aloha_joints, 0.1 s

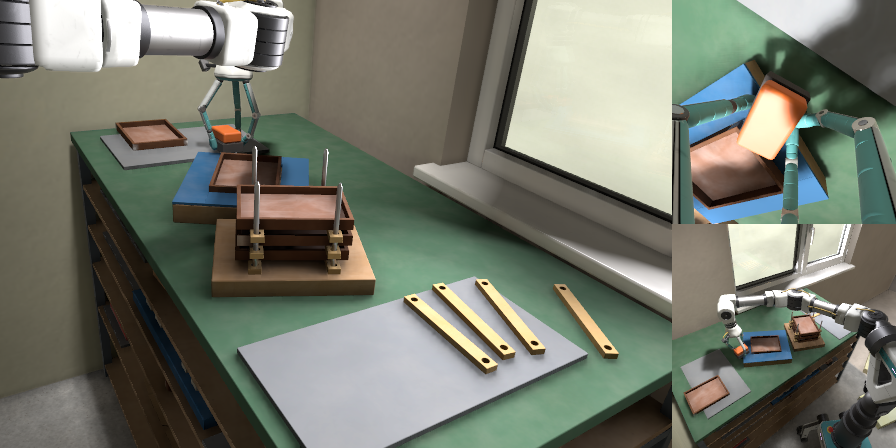R joints 87 46 -80 54 -96 99 -115, 643 -380 861, -14 -1 -99, 54 -84 -7, 35, tips 0 -42 199, 5 14 194, -4 14 194. Torso joints 299. Base. Camera -606 -573 1290, 90 -4 -44, -1 -100 8
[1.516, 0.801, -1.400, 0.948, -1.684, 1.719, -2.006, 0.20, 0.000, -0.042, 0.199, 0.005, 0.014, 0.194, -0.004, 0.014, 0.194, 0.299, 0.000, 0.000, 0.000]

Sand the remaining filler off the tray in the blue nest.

[1.508, 0.849, -1.398, 0.968, -1.679, 1.722, -2.036, 0.12, 0.000, -0.009, 0.191, -0.006, -0.005, 0.186, 0.004, -0.010, 0.186, 0.299, 0.000, 0.000, 0.000]
